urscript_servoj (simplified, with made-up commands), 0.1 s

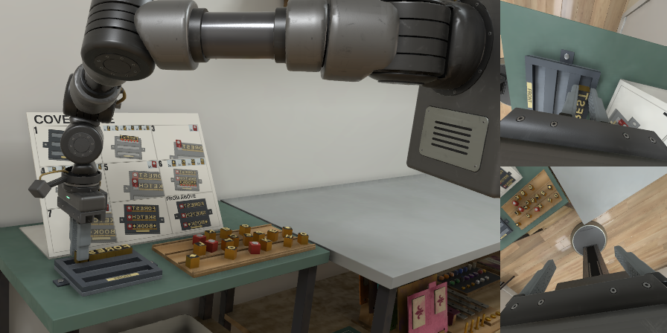R joints 140 3 -88 115 -67 46 -147, 317 8 451, 0 0 -100, 0 -100 0, 110. L joints 85 65 -117 70 -60 8 26, 457 621 38, -1 0 -100, 95 31 -1, 20. Torso joints 800. Camera -509 710 430, 90 -39 -21, -37 -92 10
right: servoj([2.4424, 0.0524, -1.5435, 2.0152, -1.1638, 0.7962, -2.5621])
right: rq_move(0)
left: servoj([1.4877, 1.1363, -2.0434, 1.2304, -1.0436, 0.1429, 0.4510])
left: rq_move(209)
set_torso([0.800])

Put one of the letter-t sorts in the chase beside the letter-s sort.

left: servoj([1.4716, 1.1280, -2.0398, 1.2287, -1.0305, 0.1391, 0.4595])
left: rq_move(255)
